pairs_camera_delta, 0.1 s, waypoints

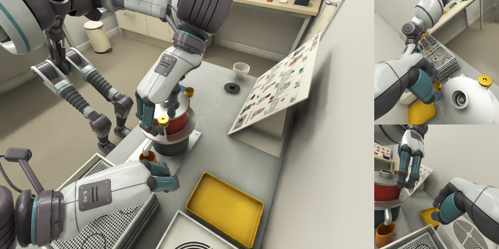R -64 124 364, 36 30 88, 89 -39 -23, 15, tips 21 40 153, 30 76 154, 6 75 154. L -60 -16 429, -1 63 77, 61 -61 51, 37, tips 21 -29 153, 33 -86 155, 9 -86 155. Base. Camera 540, 1 -63 -77

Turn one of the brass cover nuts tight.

R: position x=+0 y=-1 z=+0 rotation rx=-0.2 ry=-0.2 rz=+0.5 grip=+1 thumb thumb_x=-1 thumb_y=+0 thumb_z=-1 index index_x=+0 index_y=+0 index_z=+0 middle middle_x=+0 middle_y=+0 middle_z=+0 | L: position x=-1 y=-1 z=+0 rotation rx=+0.1 ry=-12.0 rz=-14.7 grip=-1 thumb thumb_x=+0 thumb_y=+0 thumb_z=+0 index index_x=+0 index_y=-1 index_z=+0 middle middle_x=+0 middle_y=+0 middle_z=+0 | base forward=+0 left=+0 turn_left=+0.0
